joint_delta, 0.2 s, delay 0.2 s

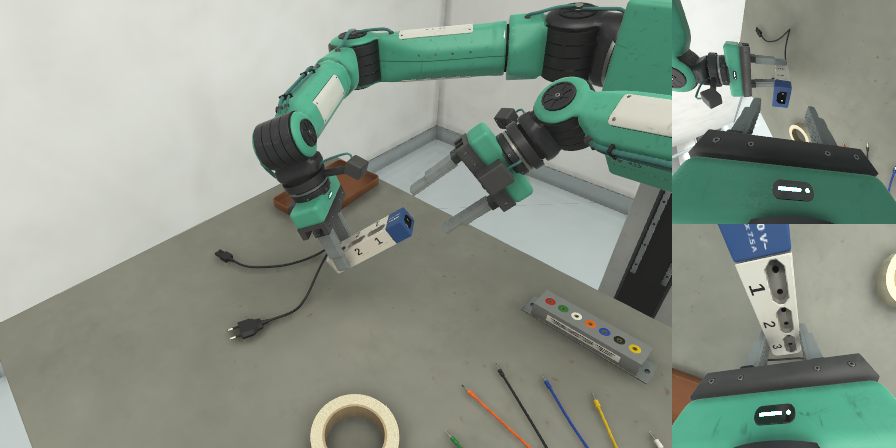R joints 81 60 -80 91 108 -89 88, 587 -347 95, -15 36 -92, 85 52 6, 42. L joints 102 1 -97 107 -130 59 -26, 506 -238 195, 53 -56 -64, -27 60 -75, 66. Torso joints 570. Camera 986 63 599, -54 -58 -61, -70 71 -6

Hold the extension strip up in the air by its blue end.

R498500502491509503534490 L488490498502461510533500
